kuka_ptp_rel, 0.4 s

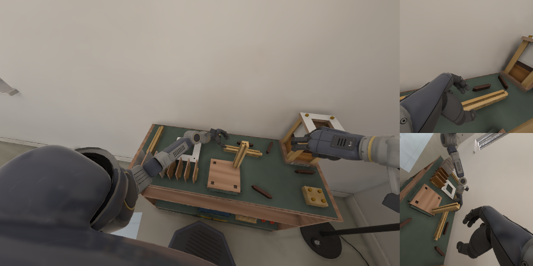R joints 61 63 -55 110 88 -84 -57, 465 -187 380, 47 3 -88, 5 100 6, 44, tips 15 17 124, 24 76 125, 6 76 125, -10 40 66, -21 40 59. L joints 45 31 -68 71 62 -31 19, 595 87 116, 12 -73 -68, -99 -12 -4, 47, tips 15 -15 125, 24 -78 126, 6 -78 125, -10 -40 66, -21 -39 60. Torso joints 676. Base. Camera 104 31 753, 59 27 -76, 41 -91 0

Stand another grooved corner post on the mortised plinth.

R: PTP_REL {A1 1.13, A2 9.11, A3 0.72, A4 -15.09, A5 11.91, A6 -13.48, A7 8.27}
L: PTP_REL {A1 -6.59, A2 0.10, A3 1.30, A4 -9.64, A5 7.22, A6 8.00, A7 -3.91}
L: GRIP(47.8)
SET_torso({t1 -1.0})
